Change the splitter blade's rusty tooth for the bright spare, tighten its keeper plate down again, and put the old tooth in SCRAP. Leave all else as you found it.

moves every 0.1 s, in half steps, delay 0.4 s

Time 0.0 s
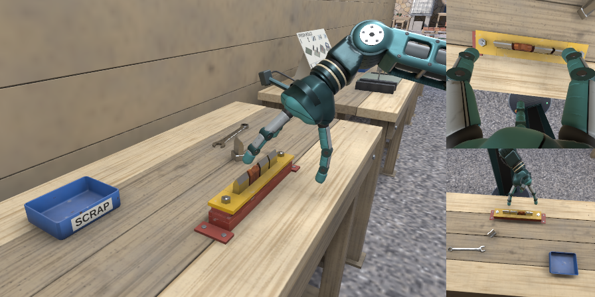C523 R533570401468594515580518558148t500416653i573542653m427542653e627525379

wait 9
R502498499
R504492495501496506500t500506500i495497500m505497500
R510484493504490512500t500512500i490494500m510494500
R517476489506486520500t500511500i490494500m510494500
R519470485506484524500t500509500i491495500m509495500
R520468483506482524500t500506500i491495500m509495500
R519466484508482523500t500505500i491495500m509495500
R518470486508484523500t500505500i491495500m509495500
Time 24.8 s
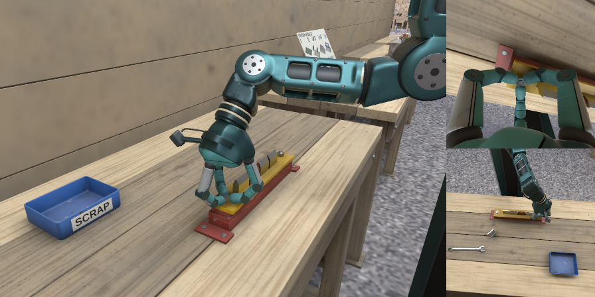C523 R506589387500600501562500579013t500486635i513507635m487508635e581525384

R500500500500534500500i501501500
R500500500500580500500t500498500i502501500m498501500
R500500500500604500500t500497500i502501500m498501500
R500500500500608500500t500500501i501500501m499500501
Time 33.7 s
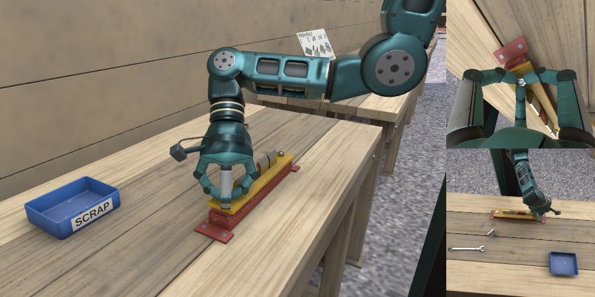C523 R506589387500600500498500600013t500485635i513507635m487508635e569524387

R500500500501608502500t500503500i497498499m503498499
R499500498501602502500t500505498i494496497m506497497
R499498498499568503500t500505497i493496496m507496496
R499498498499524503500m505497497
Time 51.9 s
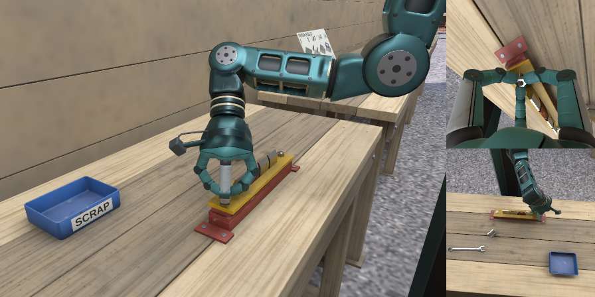C523 R506586387500600500503500600013t500486635i512507635m487508635e570524387

R460492496500516500500
R441512495500524500500
R427526495500530500500
R422532493500534500500
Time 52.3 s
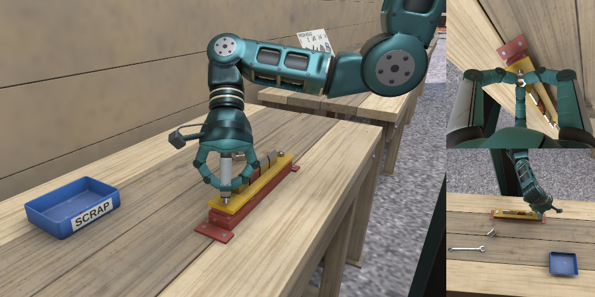C523 R506582387500600500502500600013t500486635i512507635m487508635e570524387

R422532493499534503500
R427530493499530503500
R434528494501528502500t500503499i496497497m505496496
R441524495501524502500
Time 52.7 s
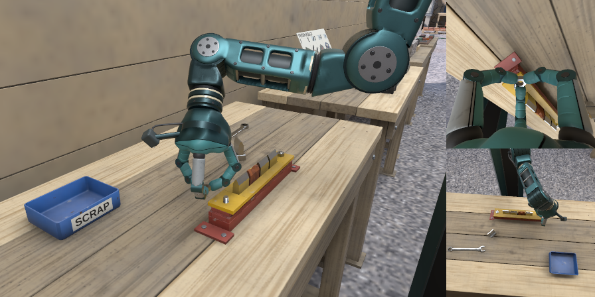C523 R495584386501600500518499598013t500486635i512507635m487508635e562523389

R450524494499522503500
R462526497499516503500
R476526497500510500500
R488516499
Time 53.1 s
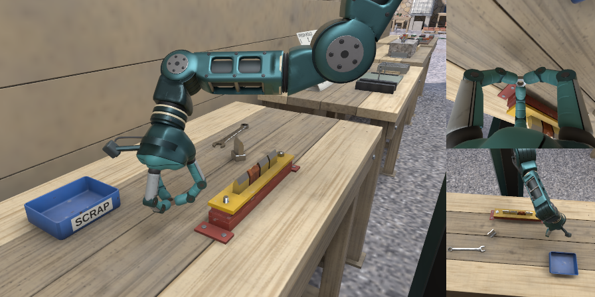C523 R479590385501600500540499592013t500485635i512507635m487508635e549519390

R496506500501502502500
hold
Ri496496498m505496497
R500500500i496496498m505496497
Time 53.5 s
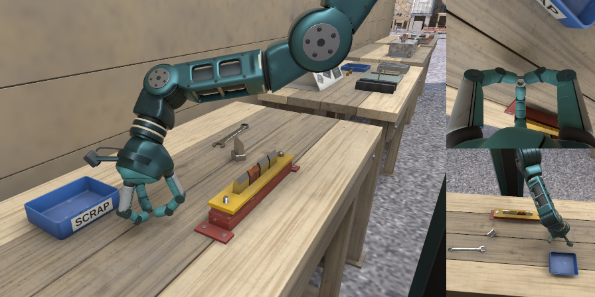C523 R470596384501600500551500586013t500485636i513507635m487507635e540515390

R500510500i496496498m505496497
R500520500498500501500i496496497
R500522500i496496497
R500518500i497497497m504497497
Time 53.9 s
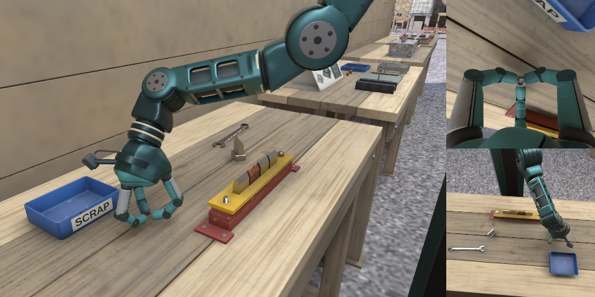C523 R470597384500600500552500585013t500485636i513507635m487507635e540515390

Rt500501499i499499499m501499499
Rt500499500i501500500m499500500
R500500500t500498500i501501500
Rt500498500i502501500m499501500
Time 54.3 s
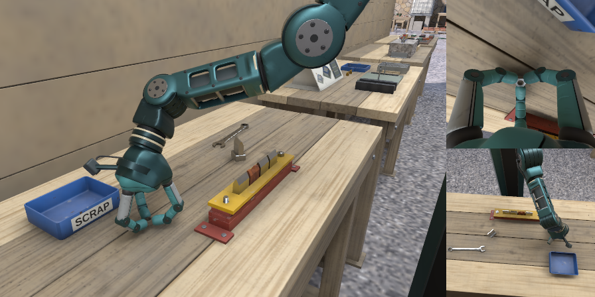C523 R470600384500600500552500585013t500485636i513507636m487507635e538514390

Rt500497500i502501500m498501500
Rt500495500i506503500m495503500
Rt500495500
Rm496502501
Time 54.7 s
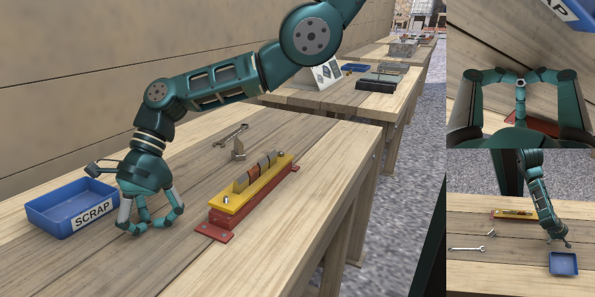C523 R470601384500600500552500585015t500484636i514508636m486508636e538514391

hold
Rt500499501
hold
hold
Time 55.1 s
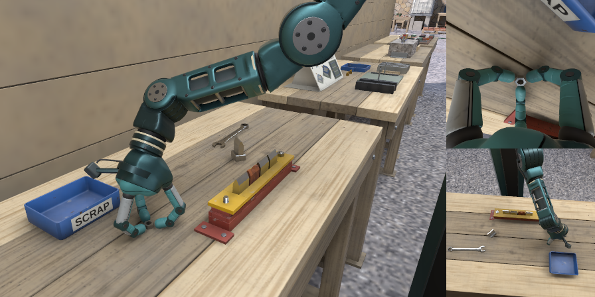C523 R470601384500600500552500585025t500479636i518510636m482510635e538514391

R499480503499500503500t500499500
R502460508500502509500
R507446523501508524500
R513442538502514542500
R519440553502520555500
R525440566501526563500
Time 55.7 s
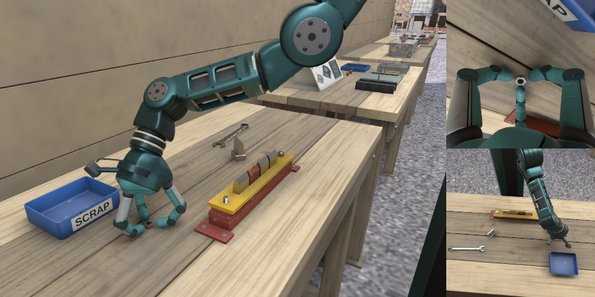C523 R470600384499600499552501585029t500477637i520511636m480511636e539514391

R535442581503534562500
R544448594502542555500
R558458598499546537500
R570468596497546520500
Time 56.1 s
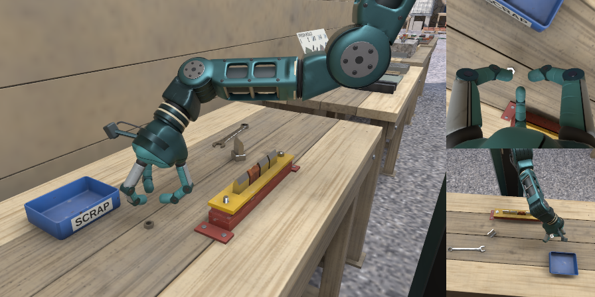C523 R471588391472596501557515580029t500476636i520511636m480511636e560523389

R583478590496544509500
R592486583495542503500
R601492574492542493500
R605498563489540483500
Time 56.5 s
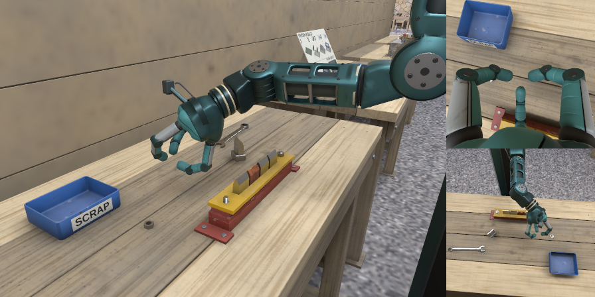C523 R480576410441580514567539563029t500476636i520511636m480511636e583525383

R604504552483534473500
R597510544479530468500
R588514535475526465500
R582516527474522464500
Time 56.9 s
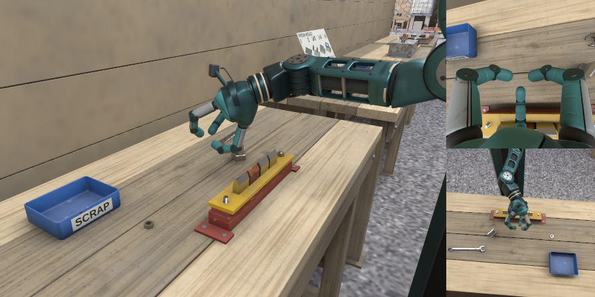C523 R499572428445579527582543538029t500476636i520511636m480511636e591523373

R574518520474518466500
R565520516474516471500
R555520510476512476500
R545518508480508479500
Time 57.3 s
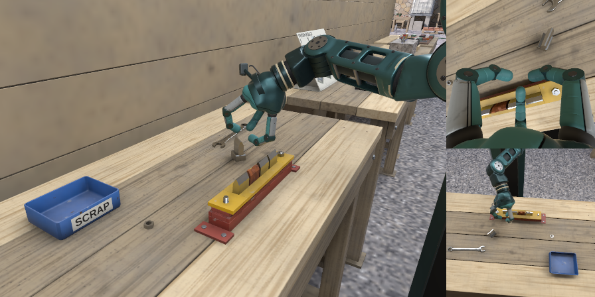C523 R520574437469592524595529514029t500476636i520511636m480511636e589523369

R533514508485506483500
R523510506489506488500
R513504503
R504502500496500497500
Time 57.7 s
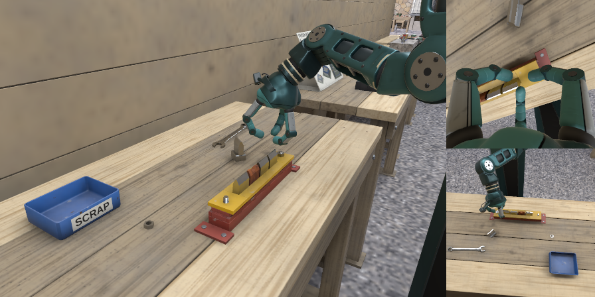C523 R534578439490599509600510500029t500476636i520511636m480511636e584524374

hold
R500500500500500500500
hold
hold
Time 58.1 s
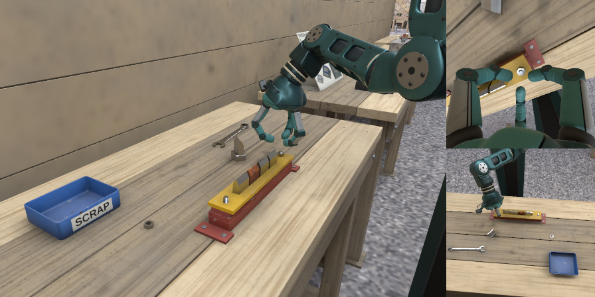C523 R540580440500600500600500495029t500476636i520511636m480511636e582525378

R501516497502494499500
R500530496502490499500
R501536497500492500500
R500532500
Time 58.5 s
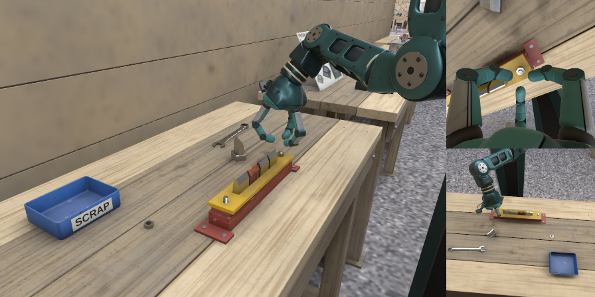C523 R540580440500600500600500495029t500476636i520511636m480511636e582525378

R500524500
R498516501
hold
R500502500
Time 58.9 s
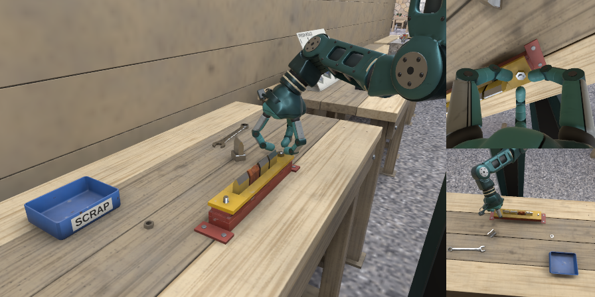C523 R540586440500600500600500500029t500476636i520511636m480511636e582525378

hold
Rt500505500i496498500m504498500
hold
Rt500505500m504498500
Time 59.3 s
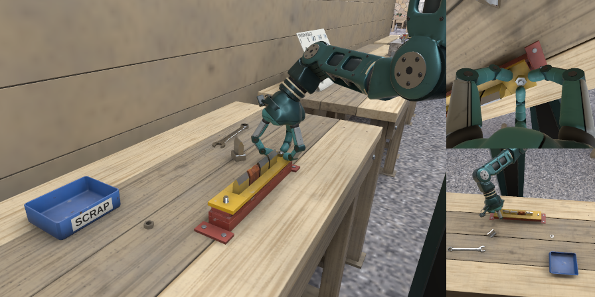C523 R540589440500600500600500500029t500476636i520511636m480511636e582525379

Rt500504500i496498500m504498500
Rt500499500i499499500m501499500
Rt500501499i496498498m504498498
Rt500504497i494496496m507496496
Ri493496496m507496496
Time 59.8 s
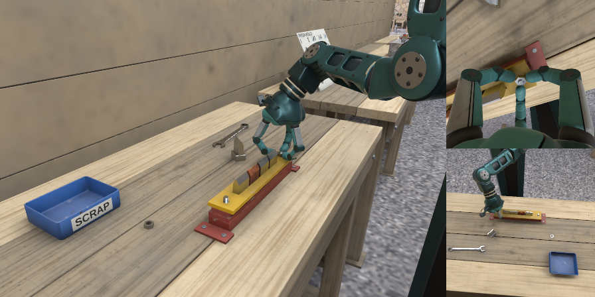C523 R540589440500600500600500500020t500482636i516509636m484509636e582525379

Rt500504498
hold
R500500500500484500500
R500500500500454500500
R500500500500434500500
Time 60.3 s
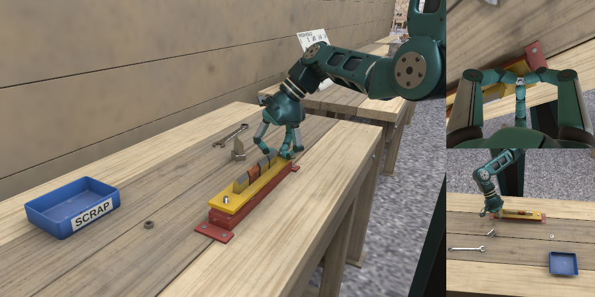C523 R540589440500600500600500500013t500485635i513508635m488507635e582525379

R498500501500428500500t500502499
R498500501500440500500t500501500i497498499m503499499
R499500498500464500500t500500499i500500501m501500500
R499500498500508500500t500499500i501501500m499500500
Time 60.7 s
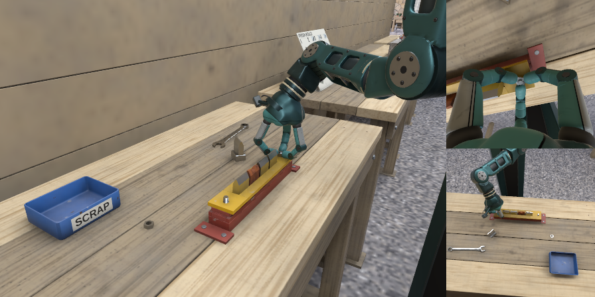C523 R540589440500600500598500522013t500485635i513508635m488507635e581525381

R500500500500562500500t500498500i502501500m499501500
R500500500500596500500t500497500i502501499m498501499
R499500498500608500500t500497500i503501499m498501499
R499500498500604500500t500500501i499500500m501499500
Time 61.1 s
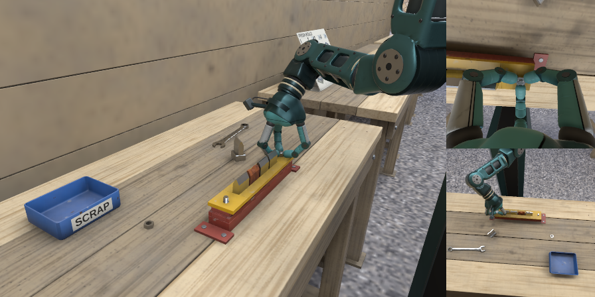C523 R540589440500600501585500553014t500485635i514508636m487507636e578525387

R500500500501598502500t500503500i496498499m504498499
R500500500501584502500t500506498i493496497m507496497
R498500501501554502500i494496497
R498500501500524500500m505497497
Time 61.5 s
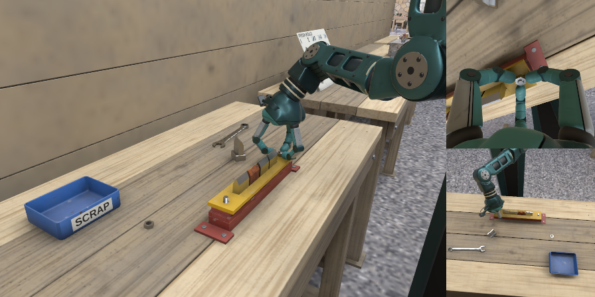C523 R540589440500600500599500488020t500481635i516509635m485509635e582525378

R498500501502508499500m505497497
Rt500503499
Ri495497497
hold
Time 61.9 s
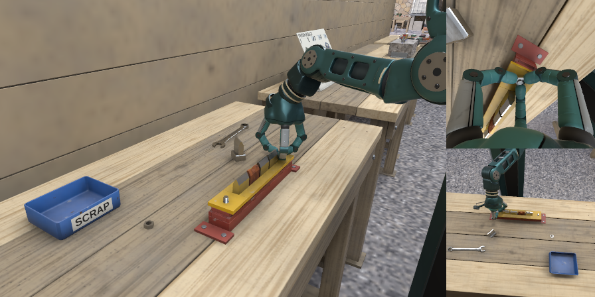C523 R540589440500600500581500441013t500485635i513507635m488507635e586524372

Ri496498498
Rt500502499m504498498
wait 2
R500500500500460500500i497498498m503498498
R500500500499420498500t500501499
R500500500499400498500i497499499m502499499
R500502500500394500500m503499498
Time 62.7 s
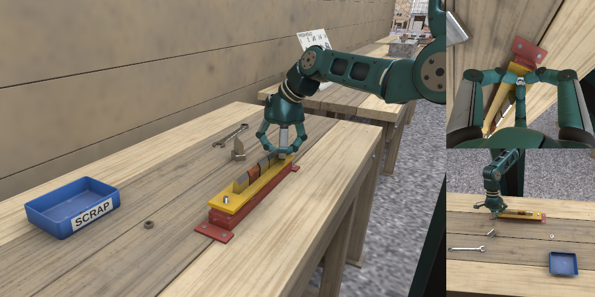C523 R540589440500600501580500440013t500485635i513507635m488507635e587524372

R498502501498392501500t500502499i497498498
R498500501500394500500
R498500501500424500500t500501500i499499499m501499499
R498500501499466498500t500499500i501500500m501500500
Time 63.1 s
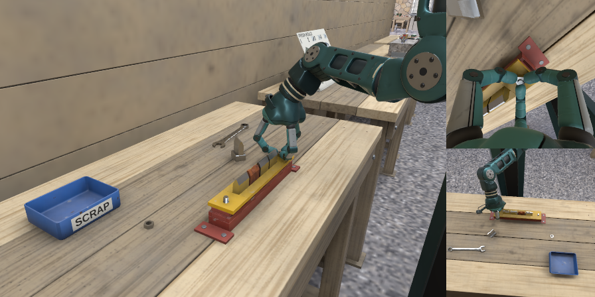C523 R540589440501600501598499483013t500484635i513508635m488507635e583524376

R500500500499522498500t500498500i501501500m499500500
R500502500499574498500t500497500i502501500m499501500
R501502497500602500500t500497500i503501500m498501499
R501500497500608500500t500501501i500500501m499500501
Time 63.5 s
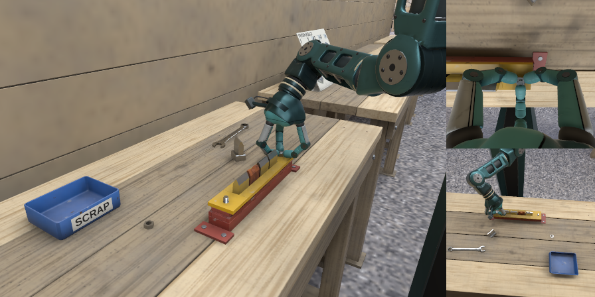C523 R540589440499600501586500550013t500485635i513508635m487507635e579525387

R500500500500602500500t500502500i499499500m502499500
R500500500502598499500t500504499i495497498m505497498
R500500500503576501500t500505498i493496496m507496496
R498498501504542503500t500504498
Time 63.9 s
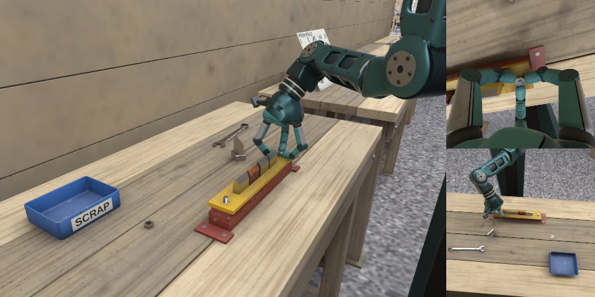C523 R540589440500600500599500512018t500482635i515509635m485508636e581525381

R500500500500496500500t500504498m505497497
R500500500499446498500
R500500500500412500500
R500500500500398500500t500503498i496498498m504498498
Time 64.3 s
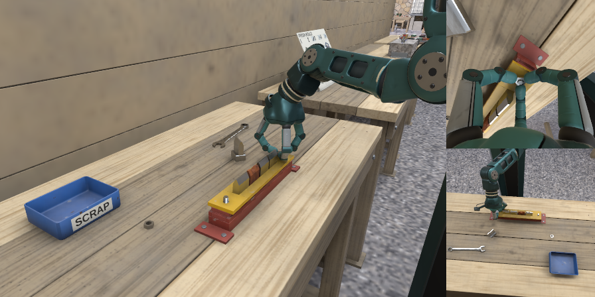C523 R540589440500600500585500447014t500484635i513508635m488507635e586524372

R500500500500392500500
R498500501500392500500t500502499m503498499
R498500501500408500500t500501499i498499499m502499499
R499500498498444501500t500501500i499500500m501500500
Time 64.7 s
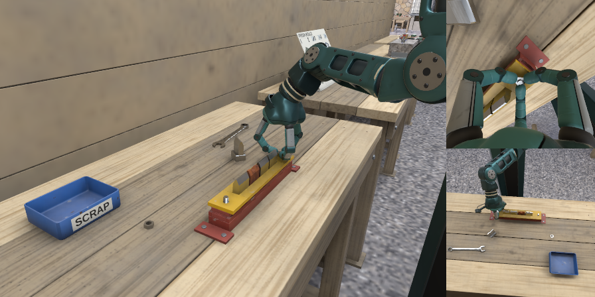C523 R540589440500600500596500473013t500485635i513507635m488507635e584524375

R499500498498492501500t500499500i501500500m500500499
R500500500499550498500t500498500i501501500m499501500
R500502500499590498500t500497500i502501500m498501500
R499500498500606500500t500497500i503501500m498501500
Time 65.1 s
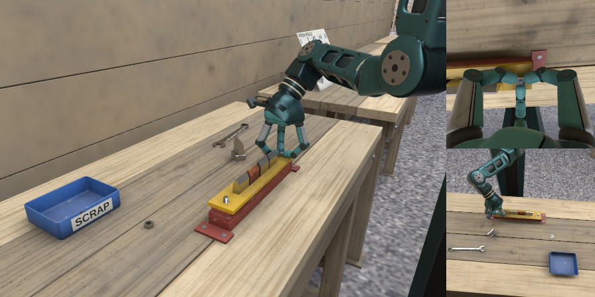C523 R540589440500600501589500546013t500485635i513507635m487507636e579525386

R499500498501606502500t500501500i500500501m501500500
R500500500503600501500t500504499i496498498m504498498
R500500500502590499500t500506498i493496497m507496497
R500498500500560500500t500505498i493496496m506496496
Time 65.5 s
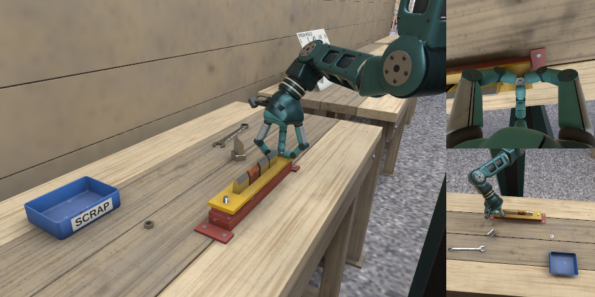C523 R540589440500600500598500522017t500483636i514508636m486508636e580525382

R500498500501522502500
R500500500502470499500t500504498m505497497
R500500500502426499500t500503498m504497497
R500500500500402500500i496498498m504498498
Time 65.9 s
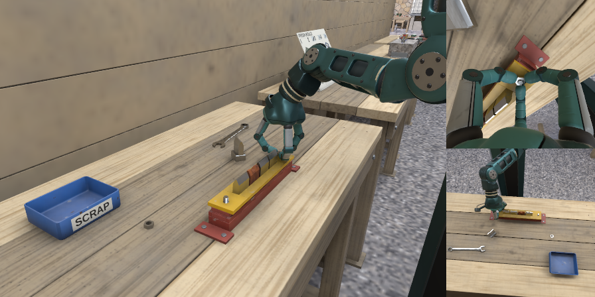C523 R540589440500600500587500451014t500484635i513508635m487507635e585524373

R500500500500394500500
R498500501500392500500t500502499m503498499
R498500501500394500500i497498498
R500500500498424501500t500501499i499499499m501499499
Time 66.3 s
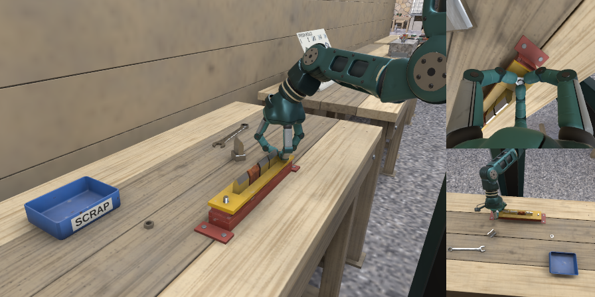C523 R540589440500600501593500464013t500485635i513507635m488507635e585524374

R500500500497466499500t500499500i501500500m500500499
R500500500499522498500m499500500
R499500498499574498500t500498500i502501500m499501500
R499500498500602500500t500497500i502501500m498501500
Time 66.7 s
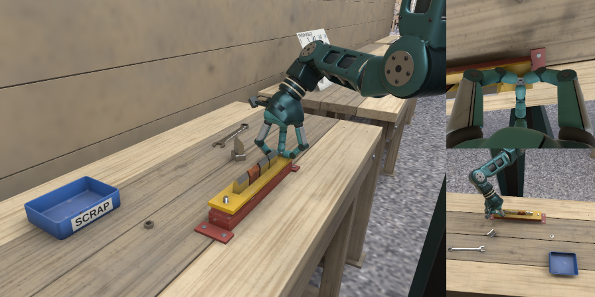C523 R540589440500600501592500540013t500485635i513508635m488507636e579525385

R500500500500606500500t500501501i501500501m499500501
R500500500501602502500t500502500i498499499m502499499
R500500500503598501500t500504498i495497497m505497497
R500500500502576499500t500505497i493496496m507496496
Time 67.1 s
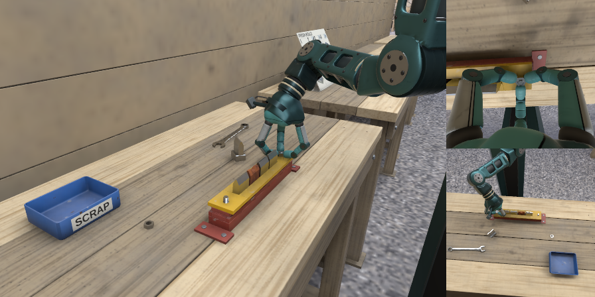C523 R540589440500600500595500531016t500483636i514508636m486508636e580525384

R498498501503544501500
R498498501501518502500t500503499i496498498m504498498
Rt500502499i497498499m503498499
Ri497498499
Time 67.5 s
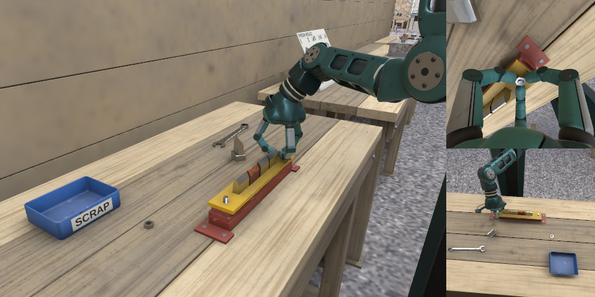C523 R540589440500600500591500458015t500484636i514508635m487508635e585524373

Ri498499499m502499499
Rt500501500
R500502500499478498500
R500502500499440498500t500501500i499499499m501499499
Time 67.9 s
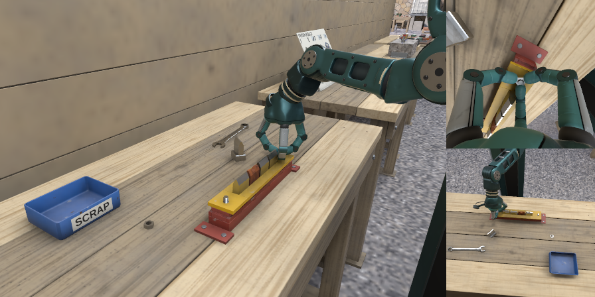C523 R540589440500600500580501440013t500485635i513508636m487507636e587524372

R500502500500412500500t500500499
R500502500500398500500
R500500500500394500500t500501499
R500500500500392500500t500503499i497498498m503498498
R498500501500406500500t500502500i498498499m502499499
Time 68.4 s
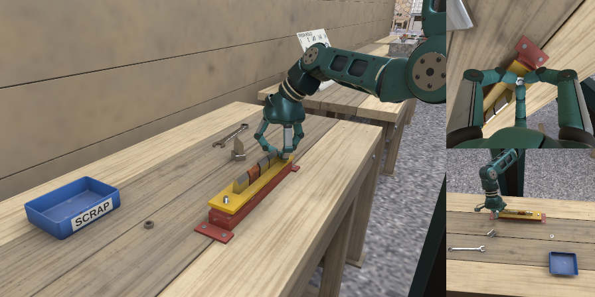C523 R540589440500600500594500465014t500485636i513508636m487507636e585524373

R498500501500442500500t500499500i499500500m501500500
R500500500499494498500i501500500m499500500
R500500500499552498500t500497500i502501500m499501500
R500502500500590500500t500497500i502501500m498501500
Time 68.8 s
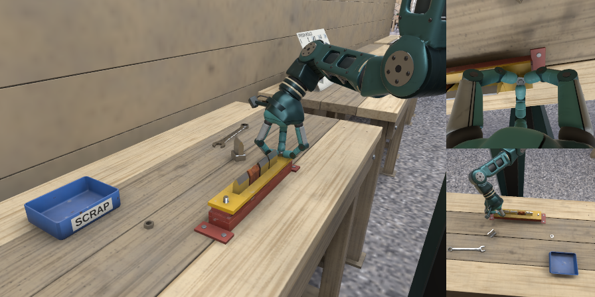C523 R540589440500600501592500540014t500485635i514508635m488507635e580525383

R499500498500606500500t500497500i503502500m497501500
R499500498500606500500t500501500i500500501m500500501
R500500500501600502500t500504500i497498499m504498499
R500500500501590502500t500506498i493496497m506496497
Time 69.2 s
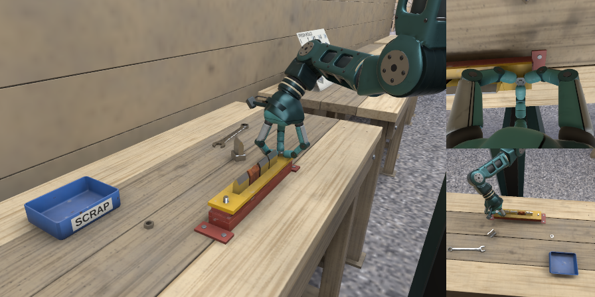C523 R540589440500600500595500531017t500483636i515509636m486508636e579525385

R500498500501560502500t500499501i500500501m500500501
R500498500503522501500t500500499i499500500m501499500
R500500500502470499500t500502499i497498498m503498498
R500502500499426498500
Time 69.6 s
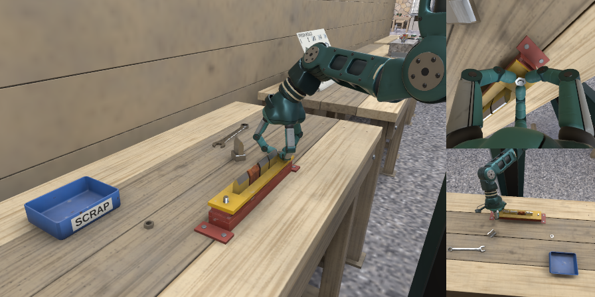C523 R540589440500600500591500458016t500483636i515508636m486508636e584524374

R498500501500402500500
R498500501500394500500i497498498m504498498
R498500501500392500500t500503498i496498497m504498497
R498500501500394500500
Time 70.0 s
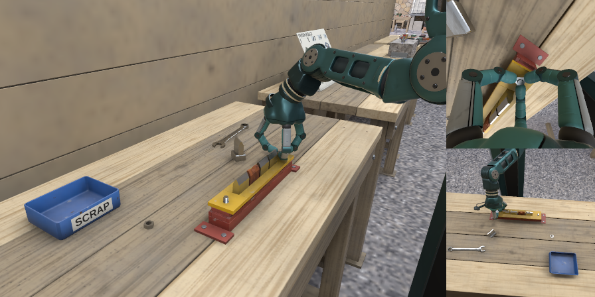C523 R540589440500600501590500456014t500484635i513508635m488507636e586524372

R498500501498424501500t500501500i498499499m502499499
R498500501497464499500t500499500i501500500m499500500
R500500500499522498500t500498500i501501500
R499500498499574498500t500497500i502501500m499501500
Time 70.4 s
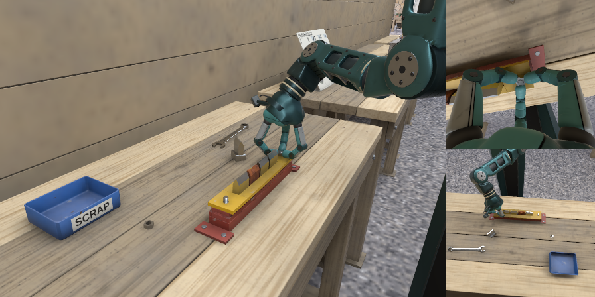C523 R540589440500600501595500531013t500485635i513508635m488507635e581525382

R499500498500602500500t500497500i503502500m498501499
R499500498500608500500t500501502i500500502m499500501
R502500499500604500500t500501501i499499501m502499500
R500500500503598501500t500503499i496497498m505497498
